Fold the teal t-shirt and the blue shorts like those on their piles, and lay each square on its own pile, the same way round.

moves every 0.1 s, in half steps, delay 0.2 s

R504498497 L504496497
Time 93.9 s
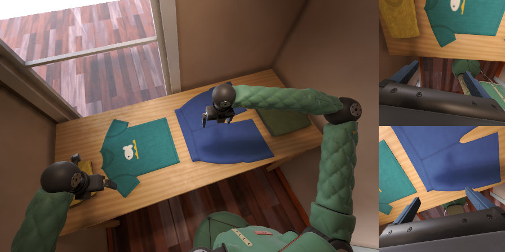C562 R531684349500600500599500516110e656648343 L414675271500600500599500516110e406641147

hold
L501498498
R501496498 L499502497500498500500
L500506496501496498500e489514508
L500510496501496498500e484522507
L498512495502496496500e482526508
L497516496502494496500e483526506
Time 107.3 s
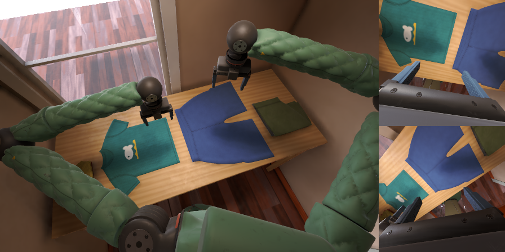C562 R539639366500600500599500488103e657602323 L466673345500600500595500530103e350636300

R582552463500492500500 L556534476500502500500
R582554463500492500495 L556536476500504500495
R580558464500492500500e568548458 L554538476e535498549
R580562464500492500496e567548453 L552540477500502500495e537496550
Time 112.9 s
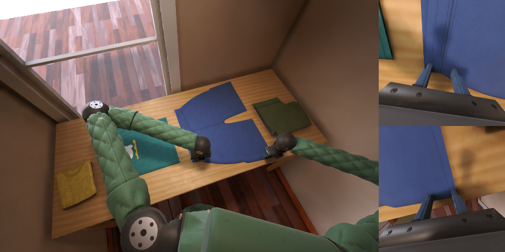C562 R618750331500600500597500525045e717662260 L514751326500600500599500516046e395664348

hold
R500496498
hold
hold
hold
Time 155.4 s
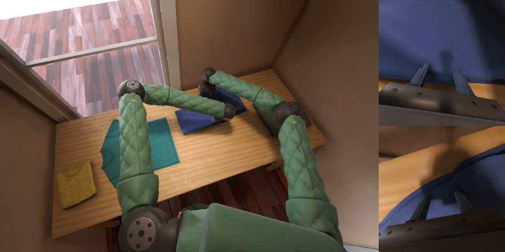C562 R528751443500600500596500530060e612667350 L544750395488593535594500533058e435651367

L500502500
hold
L502502500
hold
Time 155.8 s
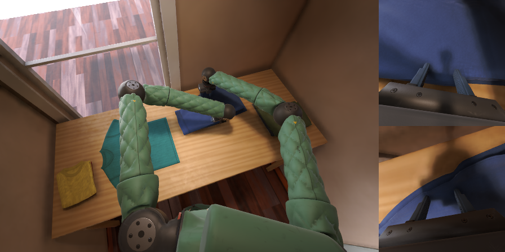C562 R528751443500600500596500530060e611667350 L544750395488593535594500533058e435651367

L500502500
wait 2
R501504496500500500493 L500502500500500502493
hold
R501502498500500500493
hold
R501502498500500500494 L501502498500500500495
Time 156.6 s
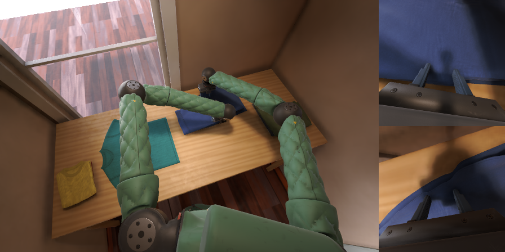C562 R528751442500600500596500530055e611667350 L544750396487593535594500533054e435651367

hold
hold
hold
R501504496500500500495 L500502498500500500494
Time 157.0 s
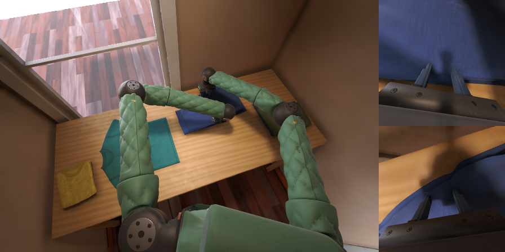C562 R528751443500600500596500530053e611667350 L544750396488593535594500533047e435651367

hold
R501502496500500500494 L500504500500500500495
L502502500
R503502497500500500494 L501502498500500500494
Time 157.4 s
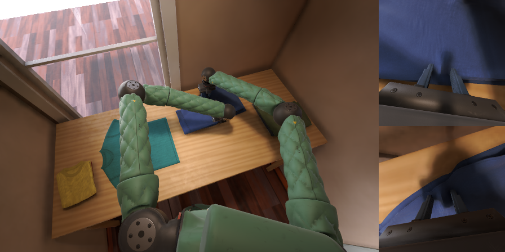C562 R528751443500600500596500530043e611667350 L544750396488593535594500533041e435651367

hold
R501504498500500500494 L500502498500500500494
hold
R501502496500500500494 L501504498500500500495
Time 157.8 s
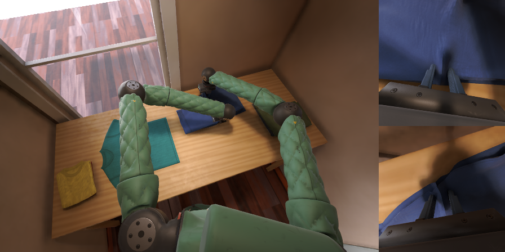C562 R528751443500600500595500530032e611667350 L544750396488593535594500533031e435651367

hold
R501504498500500500494 L501502498500500500493
hold
R501504498500500500494 L500504498500500500494
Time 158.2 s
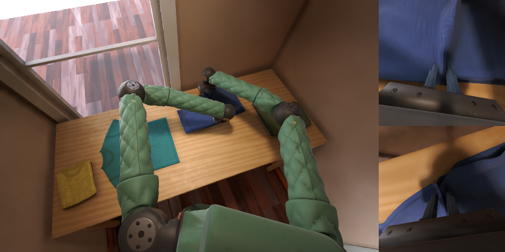C562 R528751442500600500595500530021e611667350 L544750396488593536595500533022e435651367

hold
R501502498500500500494 L501504498498498500494
R501502496498500500494 L501504498498498500494
R503504497 L501504498500500502500
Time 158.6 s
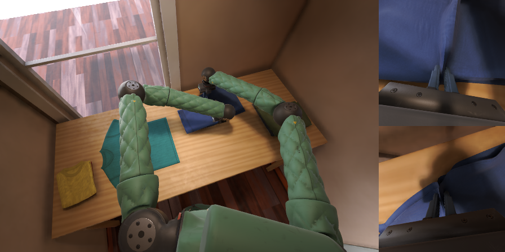C562 R528751443500600500595500530012e611667350 L544750396488593536595499533012e435652367

hold
hold
R501502498 L500502498
hold
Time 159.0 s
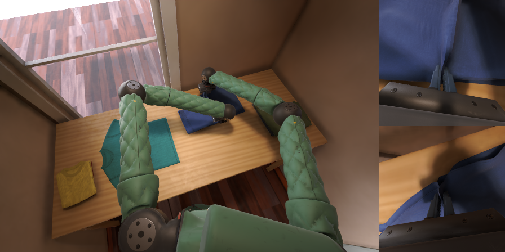C562 R528751443500600500595500530009e611667350 L545750396487592536594500533007e435651367

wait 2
R501496498502500500500 L501498498498500499500
R501486498 L501492498
R501474498 L500480498
R501462496 L501466496
R501456496 L501456496
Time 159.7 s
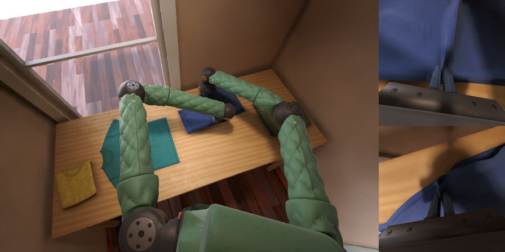C562 R528750443500600500595500530009e612666350 L544750396488593535594500533007e435651367

R501454496 L503454495
R503454497 L501456498
R502454500 L501456498e502480500
R502454500 L501454498
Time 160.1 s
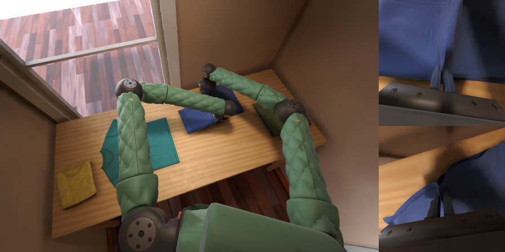C562 R528742442500600500595500530008e613662350 L544742396488593535594500533007e433648366

R501454496 L503454497
R501452498 L501454498
R501454498 L501456498
R501458498 L501458498
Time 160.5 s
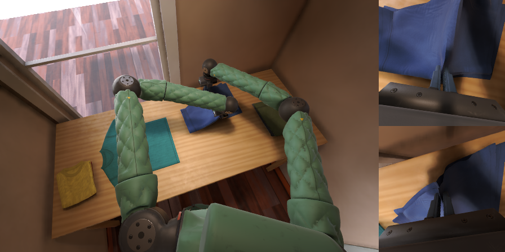C562 R528734442500600500595500530008e615658350 L544734396488593535594500533007e432642366

R501462498 L501462498e502486500
R500470498 L501468498
R501476498 L501476498
hold
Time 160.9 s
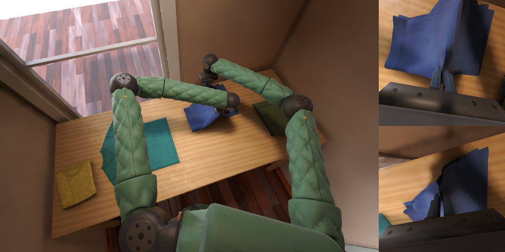C562 R528725442500600500595500530008e615654350 L544726396488593535594500533007e431638365

hold
hold
hold
hold
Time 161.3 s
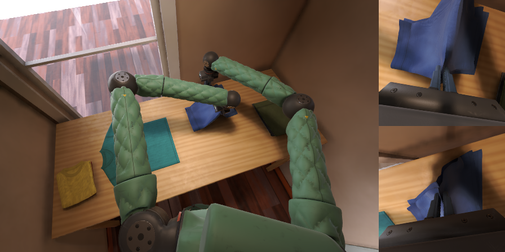C562 R528723442500600500595500530008e616652350 L544723396488593535594500533007e430637365

hold
R500486498 L503488497
R500476498500500502500 L505478497502500501500
R500468498 L503468497
R501464498 L503464497
R501456498500502500500 L501456498
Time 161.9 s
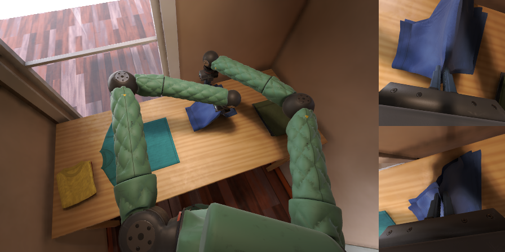C562 R528721443500600500595500530008e616651350 L544721396488593535594500533007e431636365

R504450499 L501450496e501480498
R504444499 L501446496
R503440497 L503440497500502500500
R503434497500502500500 L503434497
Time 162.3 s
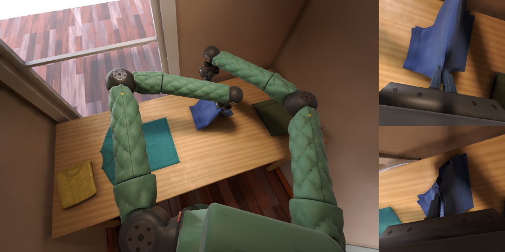C562 R528713443500600500596500529008e616647350 L544713396487593536594500533007e430631364

R506432499 L503432495500502500500e501476496
R508430500500504500500 L503430495500504500500e499472494
R510432500500504500500 L503432497e503476495
R508440500500504500500 L503440497500504500500e499484496
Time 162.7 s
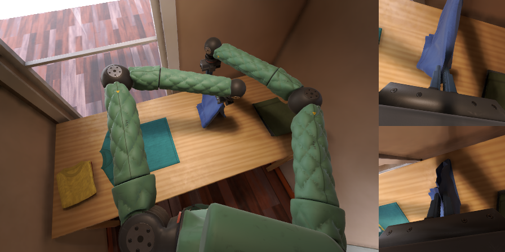C562 R529701443500600500596500529008e616641350 L545701396488593536595500532007e428625362

R510450500500506500500 L503452497500504500500e501490498
R515462502500506500500 L503464497500506500500
R521474503502508500500 L508474498500508500500
R532480504500512500500 L512480499500512500500
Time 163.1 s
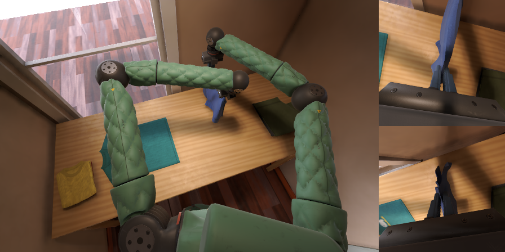C562 R530689443500600500597500525008e617635349 L545689396489593536596500529007e427619360

R541482506500516502500 L515482500500516500500
R554482509500520502500 L519482501500520500500
R563484511500524500500 L524484504500524500500
R573484513500528500500 L526484506500528500500
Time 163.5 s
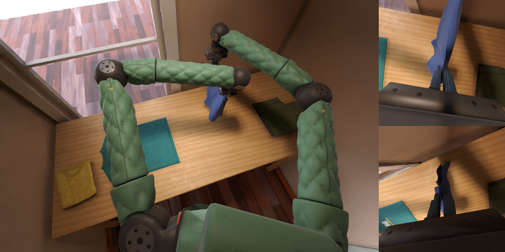C562 R536685445500600500598500518008e620633348 L547685396492593537598500521007e427617360

R578484514502530500500 L529486509500530500500e514508507
R583486512502530500500 L532486513500530500500
R585486510500532500500 L534488512500530500500
R591488510500532500500 L534490514500532500500
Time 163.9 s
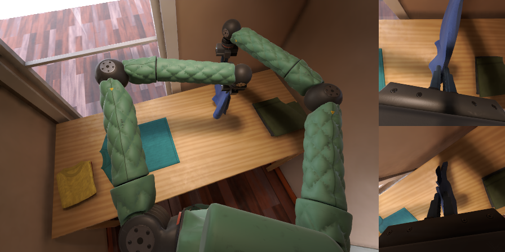C562 R548682447499600500600501501008e628632346 L551682398498593537600500505007e428617360

R589488509500532500500 L535490518500534500500
R593492508500534500500 L536490520500534500500
R590492506500532500500e521504493 L538490519500532500500e525516510
R585492503500530500500 L536492520502530500500e528516512
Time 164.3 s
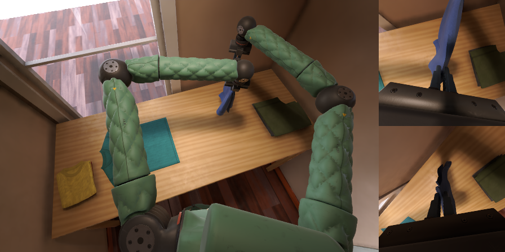C562 R569680451500600500597500476008e637631342 L559681402508593536598500479007e430619361

R583492502502528500500 L536492520502528500500e526520512
R577496502502526500500 L534494520500526500500e530524513
R572496501500526500500 L534498520500526500500e532522513
R568496500500524500500 L534498520500524500500
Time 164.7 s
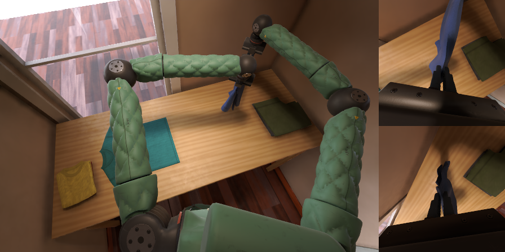C562 R587680452499600501589501455008e647630338 L566680407516593534591500458007e434620363

R568494500500522500500 L534496520502522500500
R565496498502522500500 L536496520502522500500
R567496498502524500500 L536494520502524500500
R565496496502522500500 L536494520502522500500
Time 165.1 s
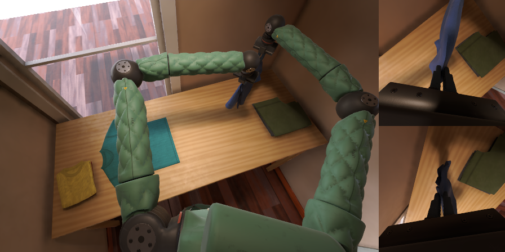C562 R602680453499600501580501440008e653631335 L574680412521593531582500443007e439622364

R565494496502522501500 L536496522504522501500
R563494497504522501500 L536496522504522501500
R565494496504522501500 L538496521504522501500
R563496495504520501500 L538496521504520501500e552514510
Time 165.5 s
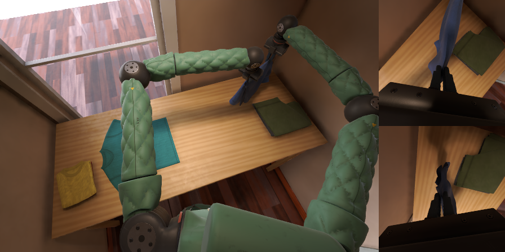C562 R616680452499600502569502428008e660631331 L582680417525592529572502431007e446625366

R563496495504520501500 L541496523505520503500e558518510
R562496493504520501500 L543494522505520503500e560520510
R560494493505520503500 L540496521505520503500e558524508
R558496494505520503500 L538494521504520501500e560522508
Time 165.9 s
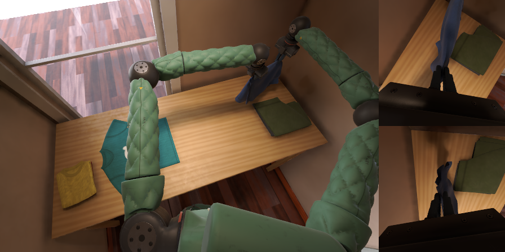C562 R630680452498600505557505418008e667632326 L591680422528592527561505421007e454626368

R554494495503518503500 L540496519504518501500
R550494496502516501500 L536496520505516503500
R546494495504516501500 L535496516505514503500
R542496494504514501500 L531494515504512501500
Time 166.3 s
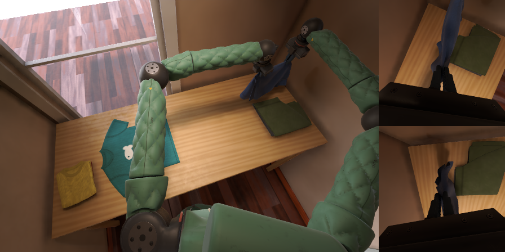C562 R643680451497600508546509411008e673633322 L600680427530592525549508413007e463628369

R538496495505512503500 L528496514504512501500
R532496496503510503500 L524496513503512503500
R528496495502510501500 L521496509502510501500
R524494496502508501500 L518494508502506501500
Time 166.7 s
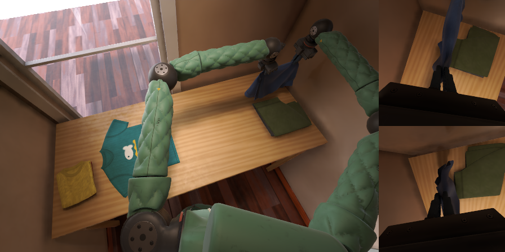C562 R651680451497599511537511408007e677633318 L607680430531592525541511410007e471630369

R517494496502506501500 L514494505502506501500
R514494497 L511494503
R509496496500504500500 L507496502502504500500e533512500
R503494497
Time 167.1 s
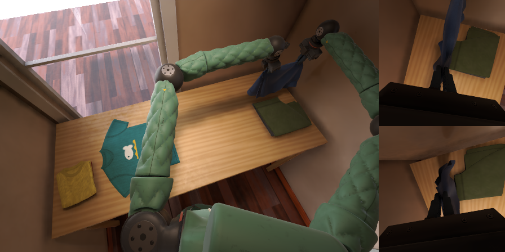C562 R658680450495599513531514406007e680634316 L612680433531592524535513407007e477631369

hold
hold
hold
hold
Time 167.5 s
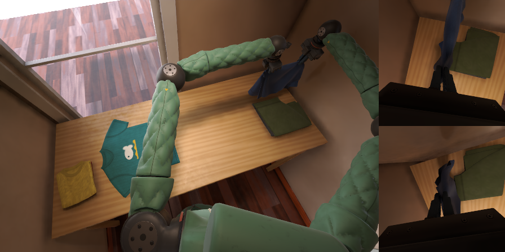C562 R660680450495599513529514405007e680634316 L613680434531592525533514407007e478630369

hold
R495494497
R493494498 L493494498
hold
